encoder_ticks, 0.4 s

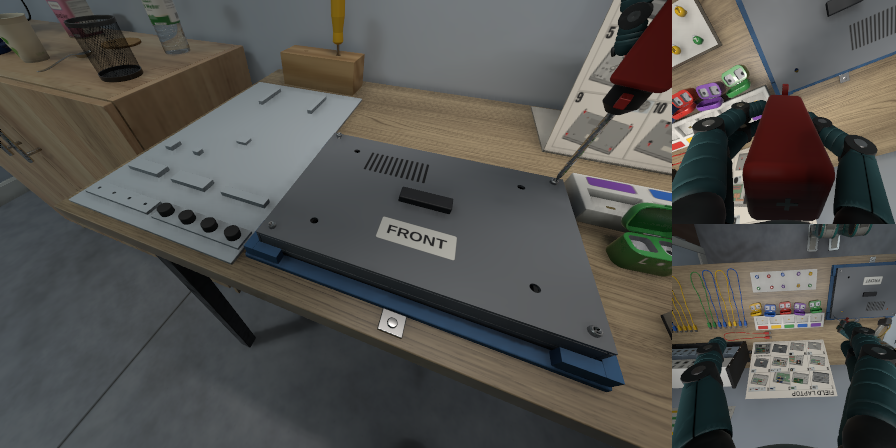R joints 150 92 -101 89 -61 115 119, 398 -388 484, 0 0 -100, 0 100 0, 126, tips 0 -75 146, 12 74 147, -12 74 147. L joints 116 4 -86 40 -75 86 125, 517 -141 181, -2 2 -100, 41 91 1, 35, tips 0 27 145, 12 -25 146, -12 -25 145. Torso joints 454. Base. Head 22 49. Camera 179 29 237, 61 24 -75, 37 -93 0
3751,3097,894,3063,1355,3355,3405,126,0,-75,146,12,74,147,-12,74,147,3365,2091,1068,2506,1196,3029,3468,35,0,27,145,12,-25,146,-12,-25,145,454,0,0,2048,2295,2603

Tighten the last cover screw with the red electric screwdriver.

3750,3096,894,3061,1354,3355,3404,126,0,-75,146,12,74,147,-12,74,147,3357,2085,1064,2499,1192,3023,3464,20,0,-18,120,12,14,126,-12,13,126,454,0,0,2048,2295,2603
